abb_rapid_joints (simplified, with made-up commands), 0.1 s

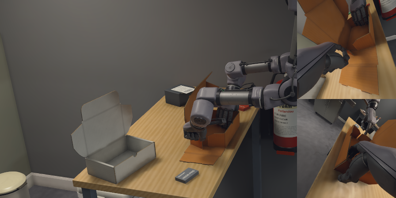R joints 3 -6 79 34 -78 -89, 384 -116 866, 1 3 -100, 12 99 3, 60, tips 15 9 125, 24 85 125, 5 83 125, -14 84 122, -36 85 109. L joints 0 1 87 38 -64 -68, 435 180 895, 9 -3 -100, -54 84 -8, 0, tips 33 -78 94, 26 -110 121, 5 -40 64, -11 -38 59, -27 -37 54. Torso joints 689. Base. Camera -124 1624 1665, 44 -83 -34, -90 -43 -11
T_ROB_R: MoveAbsJ [2.9,-5.7,78.6,33.7,-78.0,-89.3], v10, fine, tool0;
T_ROB_R: g_MoveTo 60.5;
T_ROB_R: Set_thumb [14.7,8.5,124.6];
T_ROB_R: Set_index [23.9,84.7,125.3];
T_ROB_R: Set_middle [5.0,83.2,124.9];
T_ROB_R: Set_ring [-14.1,84.2,122.0];
T_ROB_R: Set_little [-36.0,84.7,109.4];
T_ROB_L: MoveAbsJ [-0.4,1.4,87.0,37.5,-63.9,-67.9], v10, fine, tool0;
T_ROB_L: g_MoveTo 0.0;
T_ROB_L: Set_thumb [32.8,-78.1,94.3];
T_ROB_L: Set_index [26.4,-109.9,121.0];
T_ROB_L: Set_middle [5.0,-40.1,63.9];
T_ROB_L: Set_ring [-11.2,-37.7,58.7];
T_ROB_L: Set_little [-26.9,-36.5,54.1];
Set_torso [689.5];
Set_base [0.0,0.0,0.0];

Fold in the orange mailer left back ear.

T_ROB_R: MoveAbsJ [3.2,-6.0,76.0,32.7,-76.5,-90.0], v150, fine, tool0;
T_ROB_R: g_MoveTo 67.1;
T_ROB_R: Set_thumb [13.8,6.7,124.5];
T_ROB_R: Set_index [23.5,80.3,125.3];
T_ROB_R: Set_middle [5.0,97.3,127.9];
T_ROB_R: Set_ring [-13.8,84.3,122.0];
T_ROB_R: Set_little [-36.2,84.8,109.4];
T_ROB_L: MoveAbsJ [-1.8,-3.6,87.9,34.4,-62.8,-70.3], v300, fine, tool0;
T_ROB_L: Set_thumb [32.2,-78.1,94.3];
T_ROB_L: Set_index [26.5,-109.9,121.0];
T_ROB_L: Set_middle [5.0,-39.9,63.9];
T_ROB_L: Set_ring [-11.0,-37.6,59.0];
T_ROB_L: Set_little [-26.7,-36.6,54.0];
Set_torso [688.4];
Set_base [0.2,-0.1,0.0];
